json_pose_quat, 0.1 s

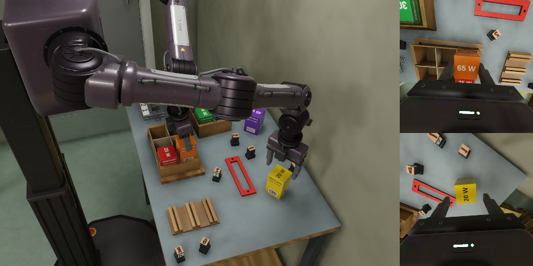R 597 -196 940, 0 0 -100, 56 -83 0, 80. L 338 -6 948, 14 1 -99, 1 -100 0, 55. Base. Camera 120 -866 1867, 21 68 -71, 96 -29 1
{"right": {"position": [0.597, -0.196, 0.940], "rotation": [0.000, -0.956, -0.295, -0.001], "gripper": 0.080}, "left": {"position": [0.338, -0.006, 0.948], "rotation": [0.003, -0.998, -0.007, -0.069], "gripper": 0.055}, "base": [0.000, 0.000, 0.000]}

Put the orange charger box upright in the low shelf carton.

{"left": {"position": [0.337, -0.005, 0.922], "rotation": [-0.001, -0.998, -0.007, -0.067], "gripper": 0.054}}
